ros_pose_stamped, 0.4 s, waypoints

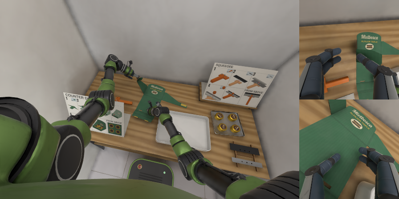R 592 81 30, 74 7 -67, 44 -80 41, 44, tips 0 -30 145, 12 32 147, -12 32 147. L 739 277 177, 35 -24 -90, -25 -96 16, 37, tips 0 27 145, 12 -27 146, -12 -27 146. Base. Head 12 58. Camera 100 17 922, 52 11 -85, 21 -98 0
right_pose: {position: {x: 0.5922, y: 0.0811, z: 0.0302}, orientation: {x: 0.861, y: 0.303, z: 0.396, w: 0.098}}
right_gripper: {position: 0.0445}
right_thumb: {thumb_x: 0.0000, thumb_y: -0.0300, thumb_z: 0.1449}
right_index: {index_x: 0.0115, index_y: 0.0315, index_z: 0.1467}
right_middle: {middle_x: -0.0115, middle_y: 0.0315, middle_z: 0.1467}
left_pose: {position: {x: 0.7388, y: 0.2767, z: 0.1766}, orientation: {x: 0.970, y: -0.106, z: 0.192, w: 0.104}}
left_gripper: {position: 0.0373}
left_thumb: {thumb_x: 0.0000, thumb_y: 0.0271, thumb_z: 0.1448}
left_index: {index_x: 0.0115, index_y: -0.0275, index_z: 0.1462}
left_middle: {middle_x: -0.0115, middle_y: -0.0271, middle_z: 0.1464}
base: {forward: 0.0000, left: 0.0000, turn_left: 0.000}
head: {pan: 0.207, tilt: 1.011}

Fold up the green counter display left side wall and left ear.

right_pose: {position: {x: 0.5924, y: 0.0785, z: 0.0247}, orientation: {x: 0.862, y: 0.305, z: 0.392, w: 0.102}}
right_gripper: {position: 0.0505}
right_thumb: {thumb_x: 0.0000, thumb_y: -0.0361, thumb_z: 0.1459}
right_index: {index_x: 0.0115, index_y: 0.0318, index_z: 0.1467}
right_middle: {middle_x: -0.0115, middle_y: 0.0318, middle_z: 0.1467}
left_pose: {position: {x: 0.7353, y: 0.2549, z: 0.1478}, orientation: {x: 0.970, y: -0.105, z: 0.192, w: 0.101}}
left_gripper: {position: 0.0287}
left_thumb: {thumb_x: 0.0000, thumb_y: 0.0232, thumb_z: 0.1455}
left_index: {index_x: 0.0115, index_y: -0.0231, index_z: 0.1462}
left_middle: {middle_x: -0.0115, middle_y: -0.0214, middle_z: 0.1471}
base: {forward: 0.0000, left: -0.0001, turn_left: 0.000}
